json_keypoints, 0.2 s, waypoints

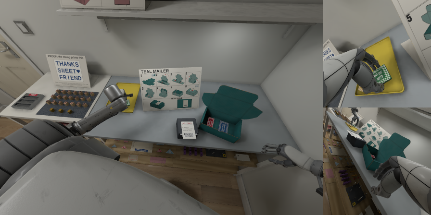R 536 -362 85, 15 24 -96, 50 82 28, 28, tips 15 28 134, 26 72 135, 7 72 135, -11 43 71. L 485 534 73, 1 2 -100, -74 -67 -2, 50, tips 13 -15 134, 26 -81 135, 7 -81 136, -11 -46 61. Base. Head 28 52. Camera 121 35 717, 54 29 -79, 47 -88 0
{"right": {"points": [518.3, -390.6, 200.5, 523.8, -381.2, 78.6, 547.8, -342.2, 92.1], "thumb": [14.9, 28.2, 133.7], "index": [25.6, 72.2, 135.4], "middle": [6.5, 72.2, 135.4], "ring": [-10.9, 43.3, 71.1]}, "left": {"points": [483.4, 532.3, 192.5, 459.2, 510.8, 71.8, 510.8, 557.8, 73.3], "thumb": [12.8, -15.1, 133.9], "index": [25.8, -81.0, 135.2], "middle": [7.2, -81.3, 135.5], "ring": [-10.8, -45.7, 60.5]}, "base": [0.0, 0.0, 0.000], "head": [0.493, 0.903]}

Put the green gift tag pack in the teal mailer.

{"right": {"points": [518.4, -390.4, 200.5, 523.9, -381.1, 78.7, 547.9, -342.0, 92.1], "thumb": [15.2, 27.8, 133.7], "middle": [6.5, 72.3, 135.5], "ring": [-11.0, 43.9, 70.6]}, "left": {"points": [454.8, 510.9, 214.8, 433.9, 497.2, 94.3, 479.3, 528.2, 95.4], "thumb": [13.7, -31.5, 132.0], "index": [25.1, -74.0, 134.2], "middle": [6.9, -74.2, 133.9], "ring": [-10.8, -47.2, 60.1]}, "base": [0.0, 0.1, 0.000], "head": [0.491, 0.903]}
